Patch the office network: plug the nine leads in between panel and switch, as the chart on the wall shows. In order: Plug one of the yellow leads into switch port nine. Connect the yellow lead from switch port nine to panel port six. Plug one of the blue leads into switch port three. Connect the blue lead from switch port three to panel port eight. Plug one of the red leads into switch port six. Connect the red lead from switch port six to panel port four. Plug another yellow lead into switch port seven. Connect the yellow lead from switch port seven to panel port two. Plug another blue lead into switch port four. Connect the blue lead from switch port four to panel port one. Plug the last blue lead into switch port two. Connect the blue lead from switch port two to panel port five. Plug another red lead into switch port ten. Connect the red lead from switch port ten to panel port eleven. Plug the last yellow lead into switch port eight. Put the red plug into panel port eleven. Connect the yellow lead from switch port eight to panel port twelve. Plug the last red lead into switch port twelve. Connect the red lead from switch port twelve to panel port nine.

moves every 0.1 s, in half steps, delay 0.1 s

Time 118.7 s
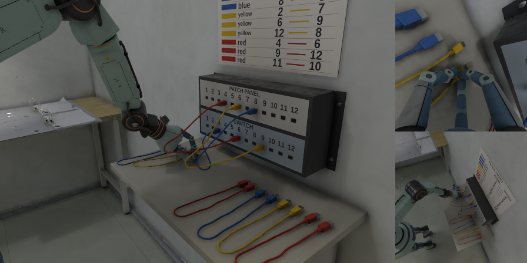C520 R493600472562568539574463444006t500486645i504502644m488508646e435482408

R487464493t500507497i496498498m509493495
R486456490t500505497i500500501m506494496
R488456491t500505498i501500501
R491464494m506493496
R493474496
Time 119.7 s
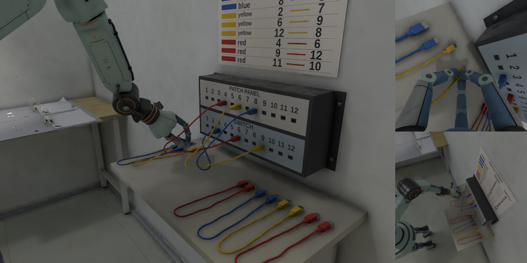C520 R489587469562568539575463445006t500485646i503501644m488508646e431470403

R488484484501496498500
R473466468499492498500
R459446450499490498500
R450436439499488498500t500507496m506491495
R450432429499486498500t500509496m508490495
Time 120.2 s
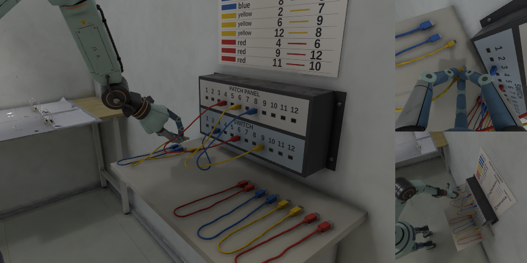C520 R482578461561567542577462450006t500486646i503501644m488508646e429462397

R461436421501488496500t500510495i499499499m509489493
R486448410503492497500
R513464402501498498500
R540484403501506498500
R559502408501510498500
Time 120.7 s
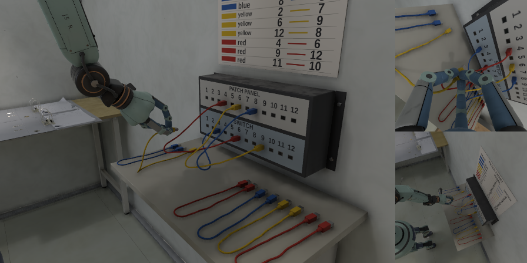C520 R478564438560565547580460455005t500486645i503501644m488507646e423444378

R572514415501512498500t500508496i500499500m508490494
R577516421501514498500t500506497i501500501m506491496
R579518426501514498500
R585520435502512499500t500507496
R594522465507506496500t500508496i499500500m507491495
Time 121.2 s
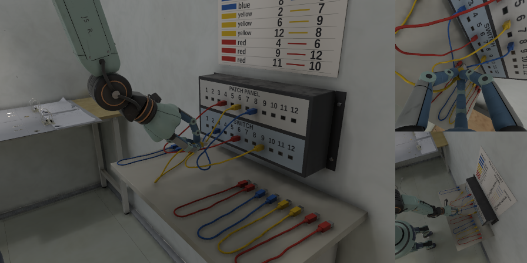C520 R499568416565563541573460445006t500485646i504502645m487507646e434445371

R598522497510500492500t500507496m506492495
R586520533510494492500t500508497m507491495
R567516559510490492500t500509496i499499499m508490494
R543512571508492494500i498499498m509489493
R523508572505494495500t500508497i491495494m512493494
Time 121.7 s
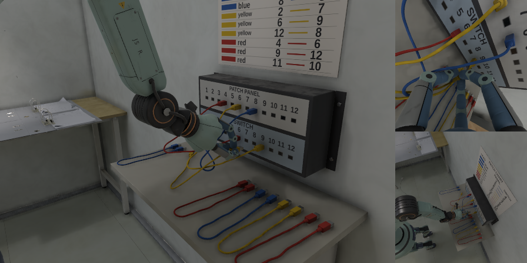C520 R521573421567556549573461444006t500486645i503502645m487507646e449457372

R509504560
R502502546t500507497i494497496m510494495
R499502527t500505498i496498498m508494496
R497500510
Rt500507497i495497497m509493495
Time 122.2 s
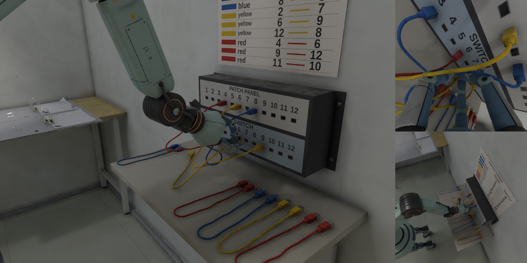C520 R523574433567554551573461445005t500486646i502501644m488508646e450462378

Rt500508496i494496496m511492494
Rt500509496i492495495m512492493
hold
hold
R505500505502500494500
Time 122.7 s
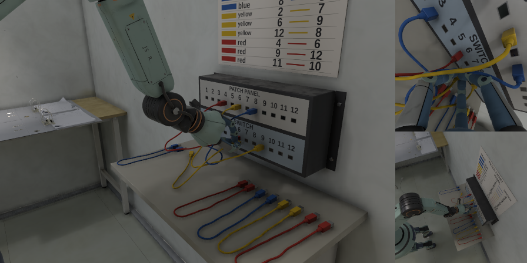C520 R523574433567554551574461445004t500486646i501501644m488508646e450462378

R512500509503500490500
R513502507502500492500
R507502504t500507496i494497496m511493494
R505500503t500506497i496498497m509494495
R507500506
